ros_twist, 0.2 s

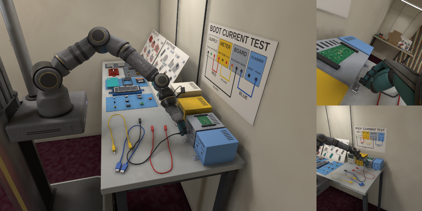R 574 -235 54, 33 -10 -94, -10 -99 7, 3, tips 13 35 103, 18 48 105, 4 53 107. Base. Camera 307 -847 541, 22 84 -49, 97 -24 2

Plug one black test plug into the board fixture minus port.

twist: {linear: {x: 0.018, y: 0.004, z: -0.003}, angular: {x: 0.00, y: 0.01, z: -0.11}}
gripper: {position: 0.000}
thumb: {thumb_x: 0.000, thumb_y: 0.000, thumb_z: 0.000}
index: {index_x: 0.000, index_y: -0.002, index_z: -0.005}
middle: {middle_x: 0.002, middle_y: -0.007, middle_z: -0.004}
cmd_vel: {linear: {x: 0.000, y: 0.000}, angular: {z: 0.00}}
